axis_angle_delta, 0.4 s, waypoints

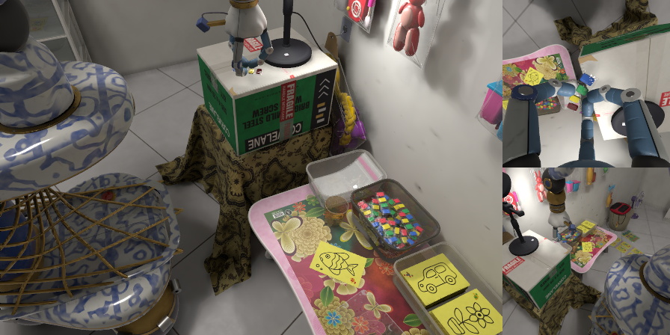R 500 42 638, 1 -1 -100, 64 77 0, 14, tips 0 -26 134, 7 6 133, -7 6 133. Camera 257 -671 1089, 22 65 -72, 94 -35 -3

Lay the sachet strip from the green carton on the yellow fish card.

position: 3.2 -14.7 -3.4; rotation: -0.10 -0.31 -0.94 2.6; gripper: 0.1; thumb: 0.0 0.8 -0.4; index: -0.5 -0.5 -0.4; middle: 0.4 -0.5 -0.4
